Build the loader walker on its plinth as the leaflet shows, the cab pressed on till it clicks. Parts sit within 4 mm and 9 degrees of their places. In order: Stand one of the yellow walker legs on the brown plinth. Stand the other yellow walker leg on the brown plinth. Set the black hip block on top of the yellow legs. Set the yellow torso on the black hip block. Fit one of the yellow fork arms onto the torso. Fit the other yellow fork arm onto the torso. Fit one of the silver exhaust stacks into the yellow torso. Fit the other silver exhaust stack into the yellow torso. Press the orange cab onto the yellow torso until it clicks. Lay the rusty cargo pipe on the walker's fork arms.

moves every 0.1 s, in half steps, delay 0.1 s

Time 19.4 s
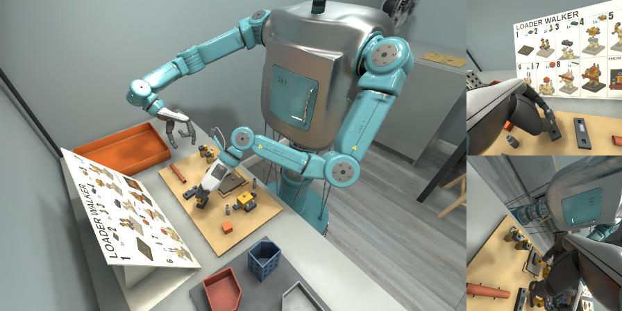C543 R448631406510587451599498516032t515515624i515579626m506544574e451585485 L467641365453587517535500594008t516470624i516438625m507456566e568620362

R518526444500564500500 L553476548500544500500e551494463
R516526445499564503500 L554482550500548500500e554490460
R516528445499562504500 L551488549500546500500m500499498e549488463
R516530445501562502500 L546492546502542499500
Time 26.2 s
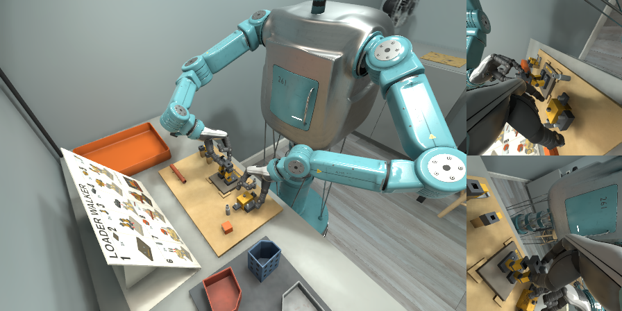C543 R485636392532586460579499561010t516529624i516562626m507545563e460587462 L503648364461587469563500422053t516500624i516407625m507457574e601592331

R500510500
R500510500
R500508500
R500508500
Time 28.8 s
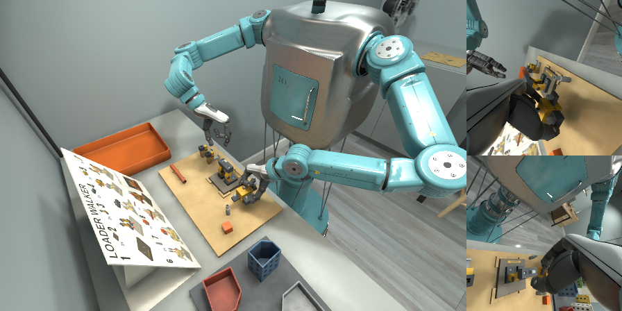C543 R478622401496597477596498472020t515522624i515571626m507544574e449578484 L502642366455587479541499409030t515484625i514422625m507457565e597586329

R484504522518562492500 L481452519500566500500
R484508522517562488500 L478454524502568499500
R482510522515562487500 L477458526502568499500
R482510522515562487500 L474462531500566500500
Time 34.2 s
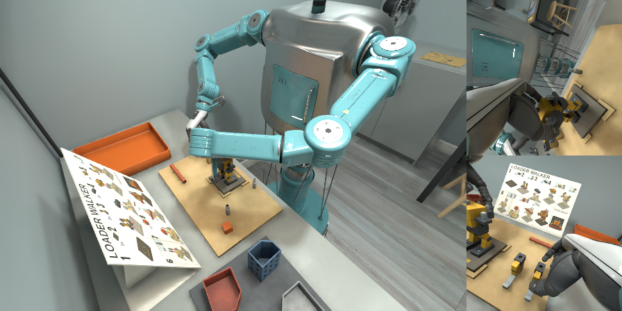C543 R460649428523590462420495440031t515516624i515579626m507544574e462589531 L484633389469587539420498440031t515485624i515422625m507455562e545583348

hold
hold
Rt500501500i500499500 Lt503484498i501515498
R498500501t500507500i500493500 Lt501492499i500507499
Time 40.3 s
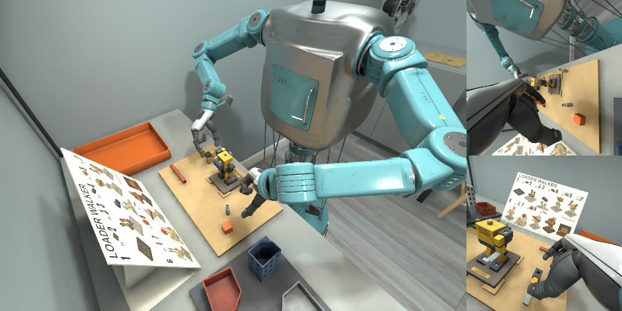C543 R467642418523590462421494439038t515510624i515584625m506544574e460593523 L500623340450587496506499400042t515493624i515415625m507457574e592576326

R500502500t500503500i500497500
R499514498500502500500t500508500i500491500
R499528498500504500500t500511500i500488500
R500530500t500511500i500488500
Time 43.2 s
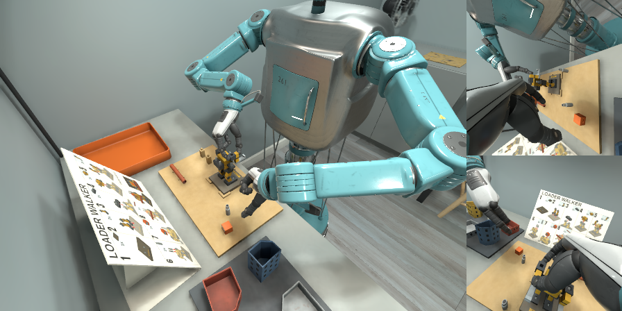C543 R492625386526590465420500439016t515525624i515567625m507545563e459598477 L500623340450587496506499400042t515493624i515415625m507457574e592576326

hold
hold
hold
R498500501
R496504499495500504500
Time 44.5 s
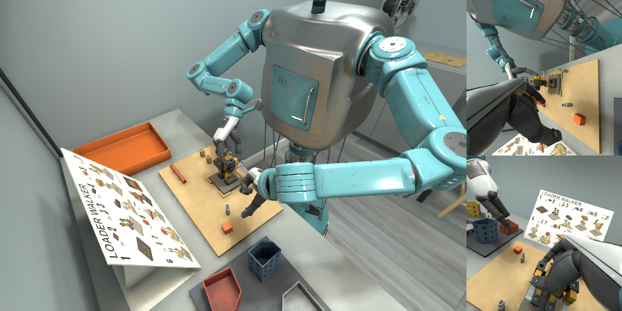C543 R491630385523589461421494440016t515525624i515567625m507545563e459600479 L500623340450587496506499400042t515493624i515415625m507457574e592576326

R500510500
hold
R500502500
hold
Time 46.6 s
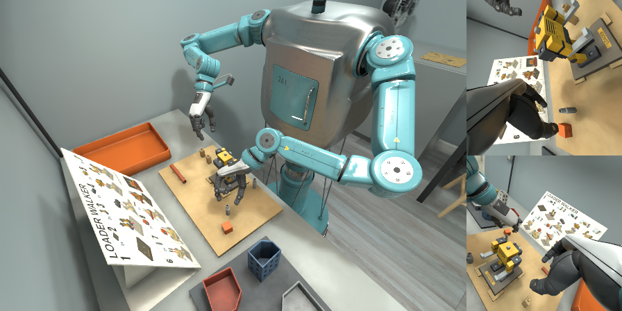C543 R466621415517597484448495414027t515518624i515576626m507544574e451578515 L487643356489587452597500478024t515481625i516426625m506457574e579599337

R446508561508478512500 L499526503
R452506555506482511500
R460506546504490507500
R468506537503494503500
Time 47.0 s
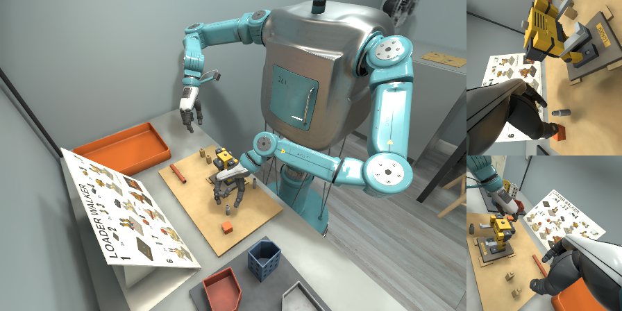C543 R455622428511599490461495408027t515518624i515576626m507544574e455573527 L487646356489587451598500478025t515481625i516426625m506457574e579601338

R481504521
R494502508500500500500 L500500500
R500500500
hold
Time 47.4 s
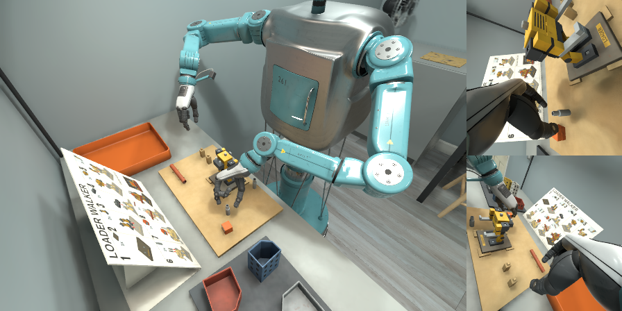C543 R453623430512599490461495408027t515518624i515576626m507544574e456572530 L487646356489587451598500478025t515481625i516426625m506457574e579601338

L498502501t500497500i500502500
R500500500 L498514501t500492500i500507500
L499528503t500488500i500511500
L501532502t500488500i500511500
L500528500t500489500i500512500
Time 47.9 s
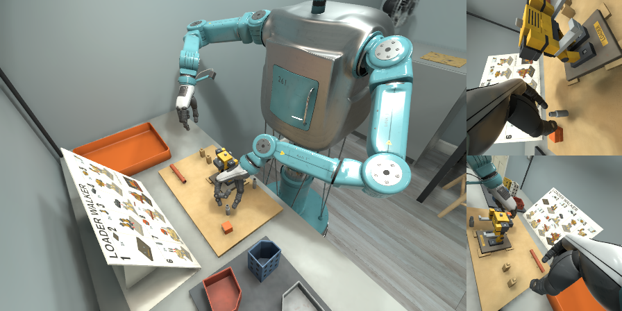C543 R453623430512599490461495408027t515518624i515576626m507544574e456572530 L487650356489587451598500478011t515472625i516434626m506457574e579603339

L500520500t500496499i500504499m500500499
L500512500t500499500i500502500m501500500
Lt501495498i501506498m500500499
Lt502489497i502512497m500500497
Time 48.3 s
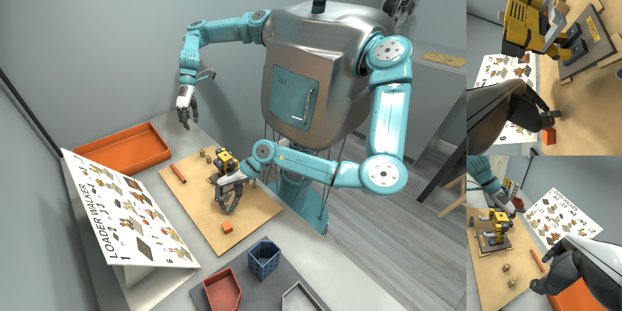C543 R453623430511599490461495408027t515518624i515576626m507544574e456572530 L487654356489587451598500478004t515467625i516440626m506457574e579604340

Lt502484494i503516494
Lm500500497
Lm500500497
L500498500m500500497
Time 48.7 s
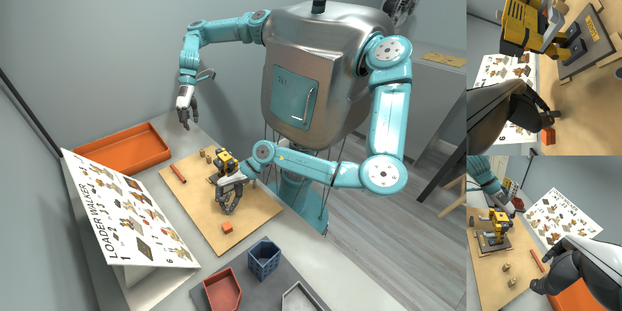C543 R453623430512599490461495408027t515518624i515576626m507544574e456572530 L487654356489587451598500478001t515465624i516442625m506456571e579604340

L499474504m500500497
L497444511500502500500
L492418528500510500500t502485495m500500497e480466483
L488406548500518500500e468460485
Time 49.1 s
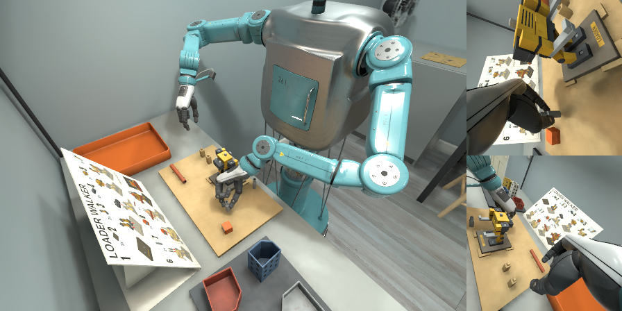C543 R453623430512599490461496408027t515518624i515576626m507544574e456572530 L486646358488587451597500477001t515465624i517442625m506456567e577600338

L484402568500524500500m500500497
L483404579500528500500
L482412581500528500500
L480424582500526500500m500499498
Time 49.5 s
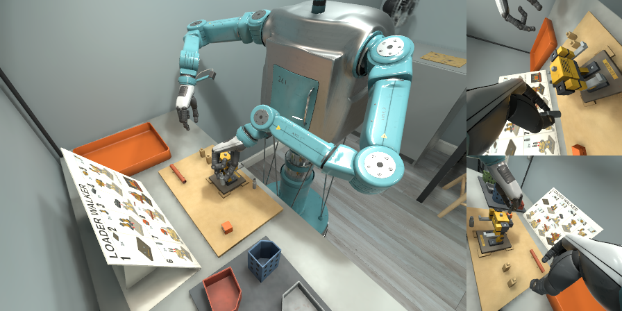C543 R453623430511599490461496408027t515518624i515576626m507544574e456572530 L483626373479586454591500459001t515465624i517442625m506456564e567593338

L481446579500522500500
L482470571500516500500
L488504548
L493530523500504500500
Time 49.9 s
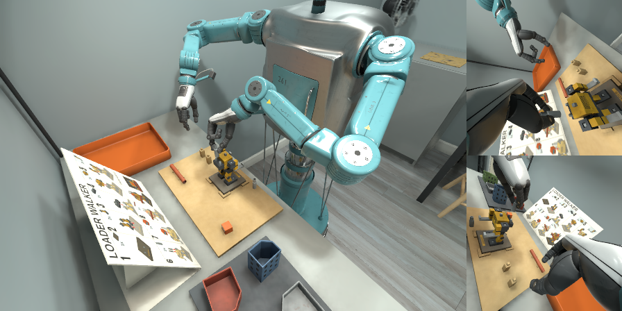C543 R453623430512599490461496408027t515518624i515576626m507544574e456572530 L479616389473586457585500447002t515465624i517442625m506455562e556591343

L498530507
hold
hold
hold
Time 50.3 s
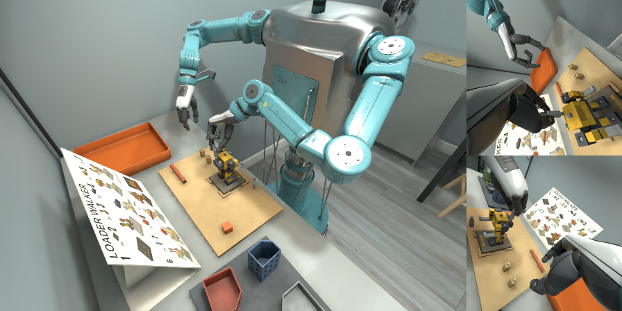C543 R453623430512599490461495408027t515518624i515576626m507544574e456572530 L478621390473586458584500446002t515465624i517442625m506455562e557593344

L500502500503500501500
L502504499504500507500
L504506499505500509500
L501510497
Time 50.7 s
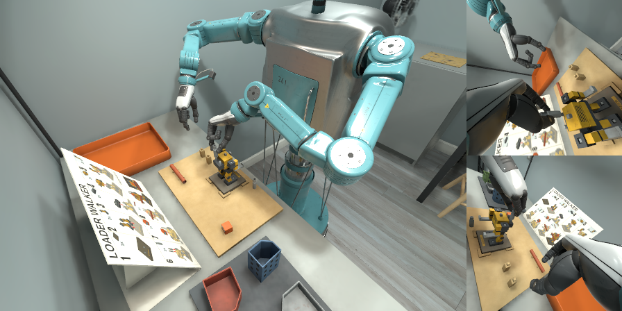C543 R453623430512599490461495408027t515518624i515576626m507544574e456572530 L478621390470586460584504446002t515465624i517442625m506455562e559595343

L499510498
L500510500
L500510500
L500510500e499500498
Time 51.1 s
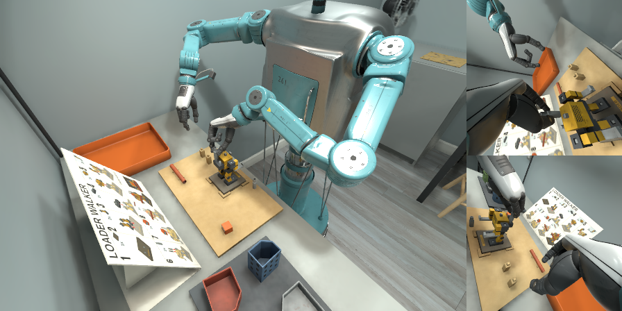C543 R453623430512599490461495408027t515518624i515576626m507544574e456572530 L478623390469586460584505446002t515465624i517442625m506455562e560596343

L500510500e499498498
L500510500
L500508500t503485495
hold
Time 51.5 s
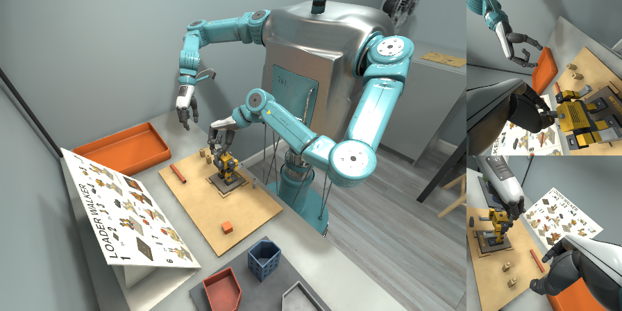C543 R453623430511599490461495408027t515518624i515576626m507544574e456572530 L478625390469586460584505446002t515465624i517442625m506455562e561596343

hold
Ri500499500 L500500500498500501500t502488496i501512496
Rt501505499i501495499 Lt501495499i500505499
Rt500501500i500499500 Lt500501500i500499500
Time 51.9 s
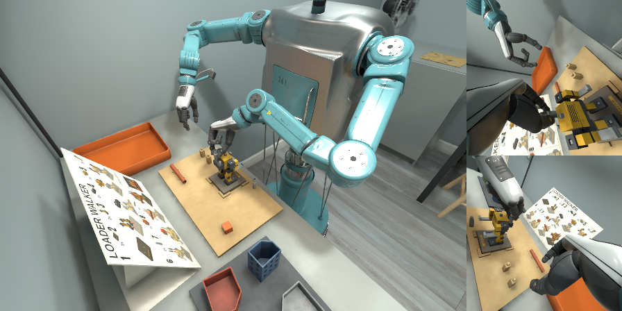C543 R453623430512599490461495408025t515519624i515574625m507544574e456572530 L478625390469586459584505446002t515465624i516441626m506455562e561596343

Ri500499500
Ri500501500 L500494500502500499500t500502500i500499500
L500486500t500502500i500498500
L503464497t500505500i500495500m500500501
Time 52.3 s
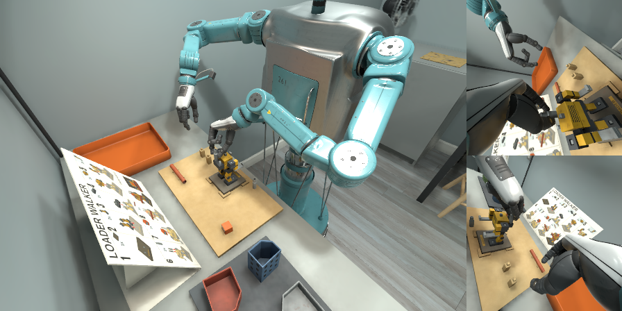C543 R453623430512599490461496408024t515519624i515574625m507544574e456572530 L478623390469586460584505446007t515468624i516439626m506455562e560595343

R504500499 L508444491504496499500t500511500i500489500m500501505
R529496491501498502500 L519434469512488492500t500515500i499485500m500503506
R557490480501494504500 L533440446521480487500t500514500i499486500m500502508
R582486468505484509500 L545458429533472483500m500500506
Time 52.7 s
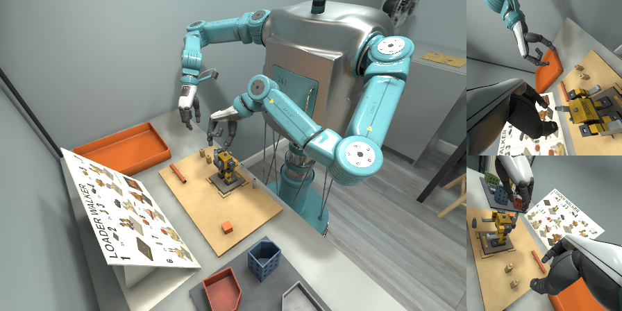C543 R459622428510599491463495407025t515519624i515574625m507544574e455573527 L483612384476591465588505453026t515482624i515424626m506458569e562589338

R599482461507474515500e474510431 L549476422538468482500m500499505
R606482456507466521500e471508408 L550490419541466483500m500499503
R605482452507462523500 L550500419543464484500i500499500
R602482445506460525500 L552506419544464486500
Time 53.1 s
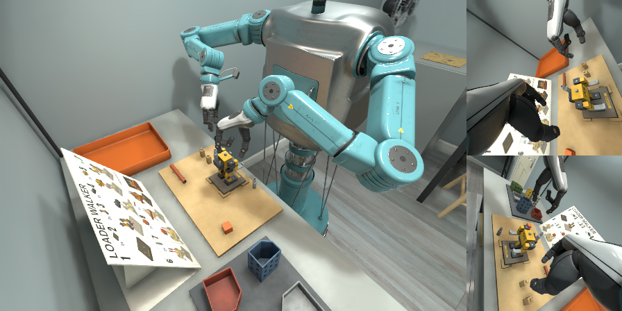C543 R480618419498600497486496401025t515519624i515574625m507544574e449575509 L494609369494599491597504478033t515486624i515421626m506457574e578588331

R598480438504458526500 L552508419545466490500
R590480432502458527500 L553510421544466494500
R581482424500458525500e514484364 L554510420545466496500
R572488415495458525500e524480375 L551510423542470499500e596482499
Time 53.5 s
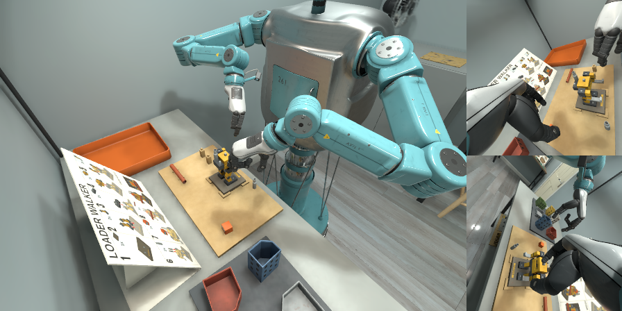C543 R498614405479598495517498401025t515519624i515574625m507544574e449574479 L506611353497597523600502504033t515486624i515420626m506457574e599587329

R560500410493458525500 L549510430536472501500
R549534422493458525500 L545510437530478501500
R537568438491460524500 L541508443521484502500
R525592459490464520500 L535506451513490502500
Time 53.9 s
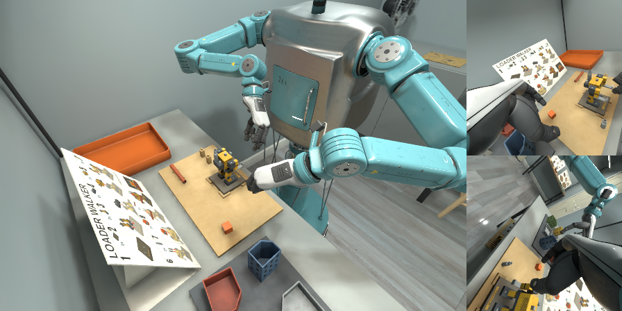C543 R509620387465592482546500411025t515519624i515574625m507544574e456575461 L515612340490590543598500521033t515486624i515420626m506457574e614582330

R516598476490470516500 L528506462
R507596489493478511500e513550508 L516504478
R503586495494486506500e512544511 L504502492500500500500
R502570499497494503500
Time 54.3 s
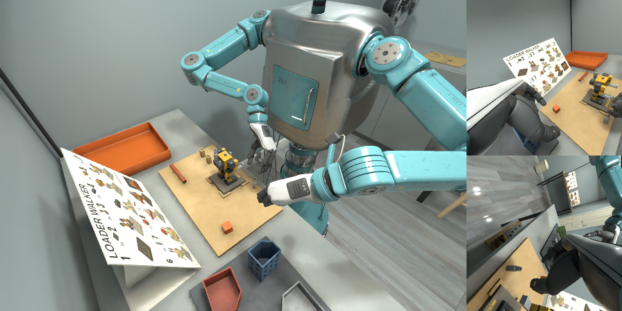C543 R511639383460587470560500420025t515519624i515574625m507544574e459586462 L519613334489588545597500523033t515486624i515420626m506457574e618581331

R501554502
R501530502
R500510500
hold
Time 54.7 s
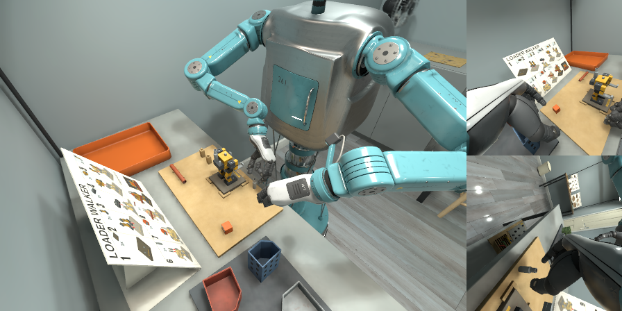C543 R511647383460587470561500420025t515519624i515574625m507544574e461590463 L519613334489588545597500523033t515486624i515420626m506457574e618581331

hold
R497514499t500503500i500498500
R496526499t500509500i500493500
R497530499t500512500i500489500
R498526501t500511500i500489500
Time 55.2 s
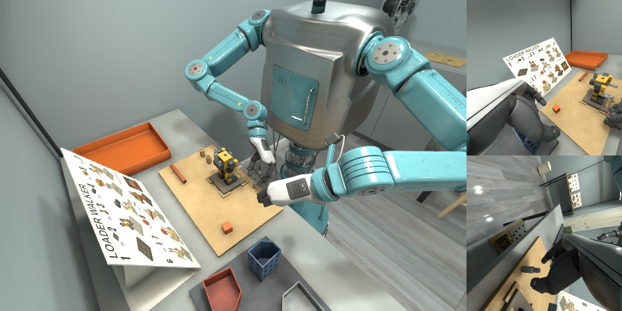C543 R510651383460587470560500420014t515527624i515568625m507544574e461593463 L519613334489588545597500523033t515486624i515420626m506457574e618581331

R500518500t500510500i501489500
R500510500t500503499i500497499
Rt501500500i500499500
R500502500t501504499i501495499
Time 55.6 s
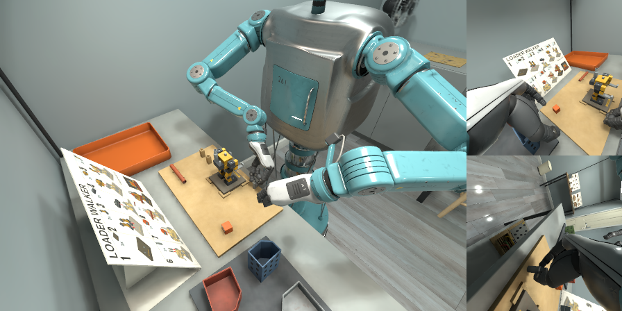C543 R510654383460587470561500420004t515533624i516560625m507544574e462594464 L519613334489588545597500523033t515486624i515420626m506457574e618581331

Rt501511497i502489497m500500497
Rt501516495i502485495
Ri502486495m500500497
R500496500i503486495m500500497
